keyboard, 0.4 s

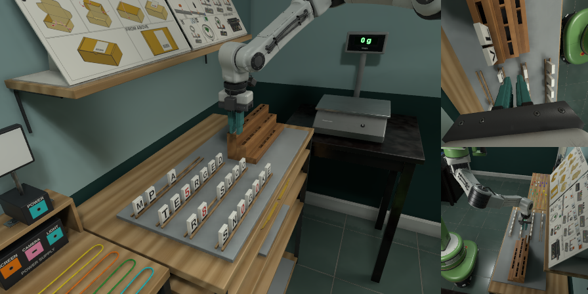R 34 371 839, 0 100 0, 89 0 -47, 13. Base. Camera 520, -2 46 89, 100 4 0

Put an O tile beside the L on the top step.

> a7 f54 s65 z8
